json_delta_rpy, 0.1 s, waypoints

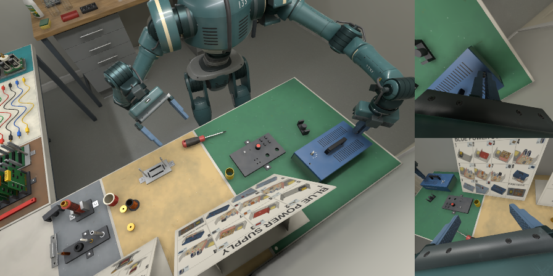R 432 -294 257, 63 43 -64, 57 -82 1, 110. L 570 351 87, 1 -1 -100, 67 74 0, 7. Base. Camera 800 -251 747, -52 8 -85, 31 95 -9

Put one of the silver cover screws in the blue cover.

{"right": {"position": {"x": 0.3, "y": 0.1, "z": -0.1}, "rotation": {"roll": 0.1, "pitch": -0.1, "yaw": 0.1}}, "left": {"position": {"x": -3.1, "y": 0.0, "z": -4.0}, "rotation": {"roll": 0.6, "pitch": 0.5, "yaw": -0.5}, "grip": 0.00}, "base": {"forward": 0.2, "left": 0.3, "turn_left": 0.0}}
